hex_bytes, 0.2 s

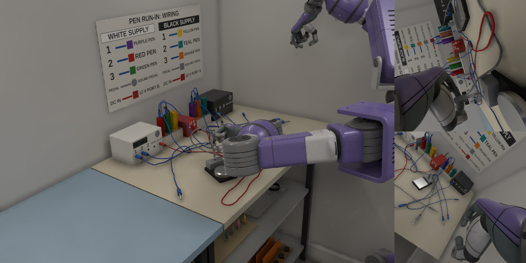R 416 298 1470, 34 94 -4, -74 30 60, 13, tips 17 27 106, 18 67 107, 6 43 74, -10 40 66. L 20 564 1167, -91 35 -21, 25 8 -97, 2, tips 18 -34 106, 18 -57 108, 6 -45 62, -11 -43 56. Base. Camera 1456, -2 40 92, 100 5 0

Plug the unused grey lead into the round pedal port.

800800800800800800DC78008008008008008008008008008008008008238018077F580B821FFF800800800800800800800800800800800800800800800
